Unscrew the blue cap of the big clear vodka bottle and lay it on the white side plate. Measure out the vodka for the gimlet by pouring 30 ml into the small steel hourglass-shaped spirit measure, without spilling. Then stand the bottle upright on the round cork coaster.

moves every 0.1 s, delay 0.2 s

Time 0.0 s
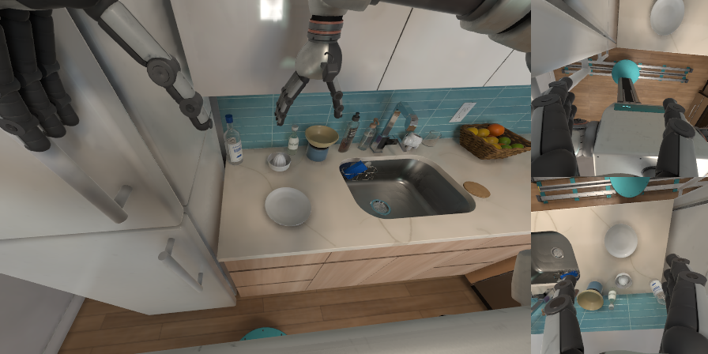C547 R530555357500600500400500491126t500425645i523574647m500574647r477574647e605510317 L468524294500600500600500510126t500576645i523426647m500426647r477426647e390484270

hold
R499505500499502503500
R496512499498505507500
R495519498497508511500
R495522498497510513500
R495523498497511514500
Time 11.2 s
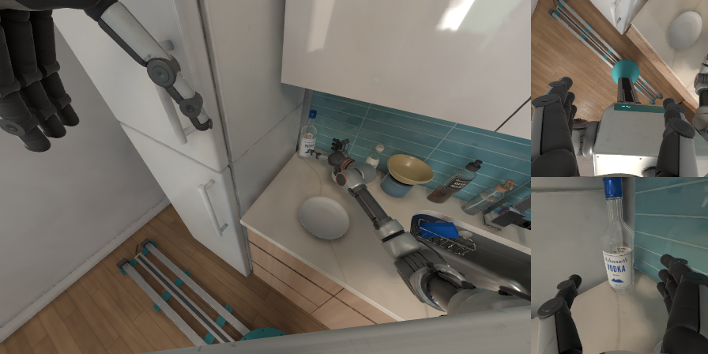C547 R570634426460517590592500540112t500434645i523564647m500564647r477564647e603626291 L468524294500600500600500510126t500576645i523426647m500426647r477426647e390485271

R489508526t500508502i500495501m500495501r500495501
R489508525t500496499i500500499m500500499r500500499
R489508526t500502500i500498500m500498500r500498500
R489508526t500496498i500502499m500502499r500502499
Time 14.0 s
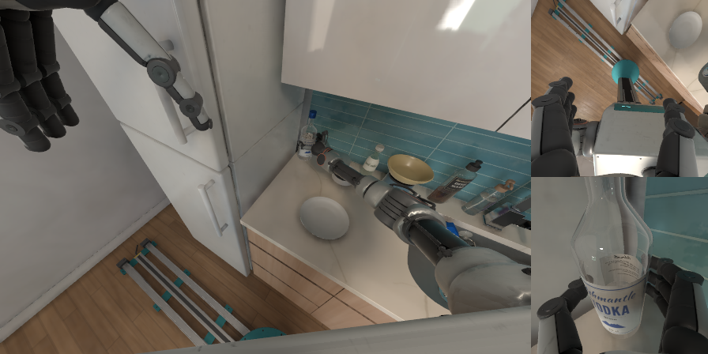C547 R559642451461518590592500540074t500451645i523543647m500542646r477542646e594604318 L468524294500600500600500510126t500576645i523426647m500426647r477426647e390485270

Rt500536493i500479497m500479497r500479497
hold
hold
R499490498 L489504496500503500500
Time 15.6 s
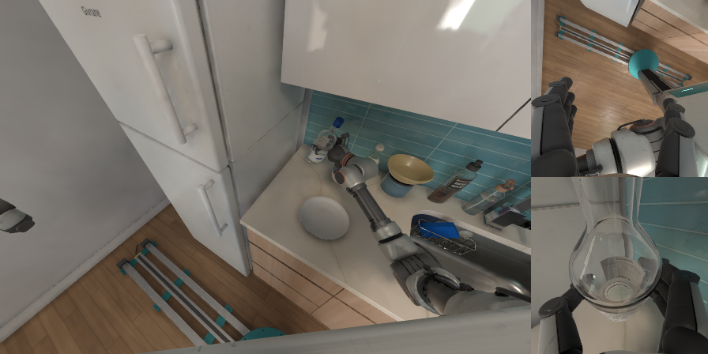C547 R569625416463519591593500538071t500453645i523538647m500542647r477541646e604632281 L422540277501600500596499471126t500576645i523426647m500426647r477426647e354519247

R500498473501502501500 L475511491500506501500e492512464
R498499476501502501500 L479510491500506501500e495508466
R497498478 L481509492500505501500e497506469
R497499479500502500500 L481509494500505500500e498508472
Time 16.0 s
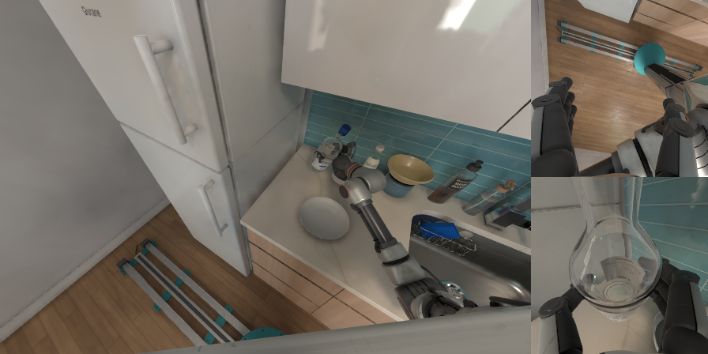C547 R570624404466518592594500534071t500453645i523538647m500542647r477541646e602637269 L411545273500600500592500462126t500576645i523426647m500426647r477426647e349526232

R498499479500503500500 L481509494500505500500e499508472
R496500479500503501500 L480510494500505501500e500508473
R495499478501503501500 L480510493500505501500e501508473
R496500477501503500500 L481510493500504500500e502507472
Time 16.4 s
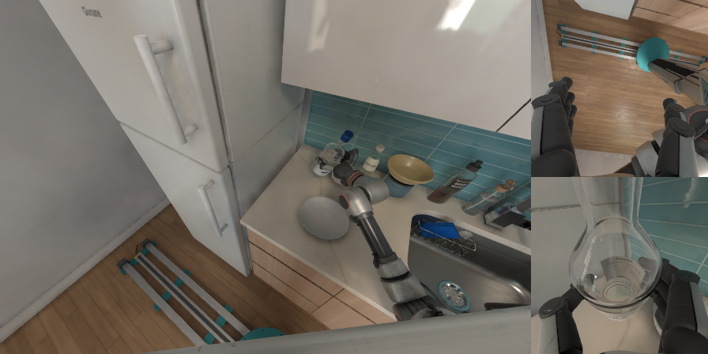C547 R570625395470518594595500530071t500453645i523538647m500542647r477541646e598641260 L403549270500600500589500454126t500576645i523426647m500426647r477426647e349531220

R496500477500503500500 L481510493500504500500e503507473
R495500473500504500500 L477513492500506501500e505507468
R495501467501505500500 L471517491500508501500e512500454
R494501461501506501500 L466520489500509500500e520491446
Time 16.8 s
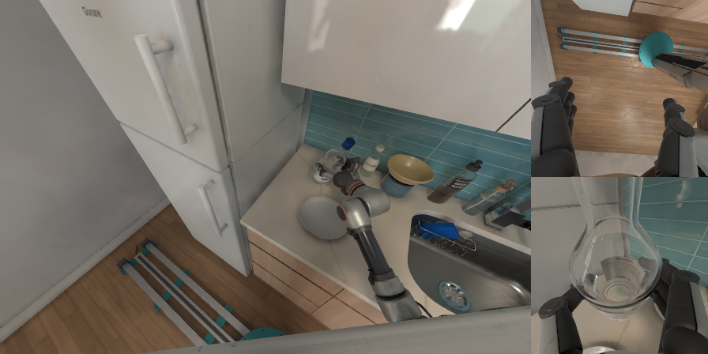C547 R569625386474518595597500526071t500453645i523538647m500542647r477541646e593643253 L395553268501600499586499448126t500576645i523426647m500426647r477426647e349533212

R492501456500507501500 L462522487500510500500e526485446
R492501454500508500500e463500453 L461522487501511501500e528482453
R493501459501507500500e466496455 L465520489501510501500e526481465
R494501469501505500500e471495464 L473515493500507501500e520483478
